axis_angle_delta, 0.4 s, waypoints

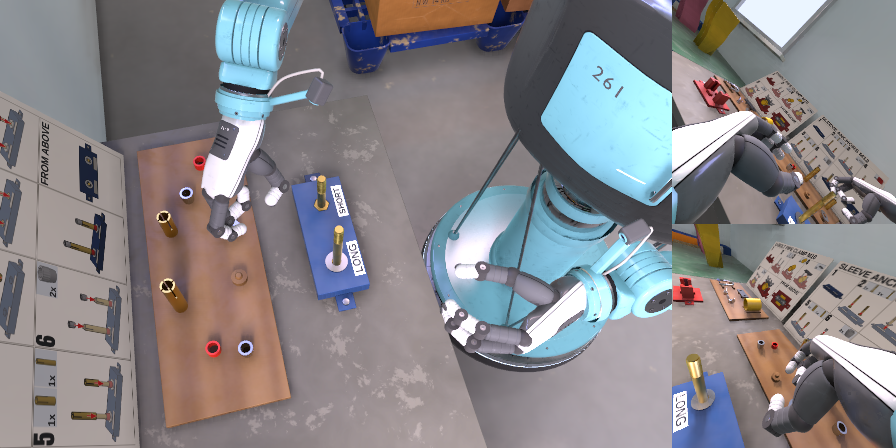R 559 -230 82, -4 37 -93, 99 12 0, 23, tips 17 20 106, 16 73 108, 6 44 74. L 459 9 123, 43 -90 0, -90 -43 0, 31, tips 15 -23 124, 21 -70 125, 4 -70 125. Base. Camera 722 67 720, -32 -32 -89, -74 68 3

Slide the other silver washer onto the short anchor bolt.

right position: 2.2 -4.0 -4.9; rotation: -0.14 -0.06 -0.99 0.8; thumb: 0.0 0.0 0.0; middle: 0.0 0.0 0.0
left position: 0.0 0.0 0.0; gripper: 3.2; thumb: 0.0 -0.1 0.0; index: 0.0 0.0 0.0; middle: 0.0 0.0 0.0
base: 0.0 0.0 0.0
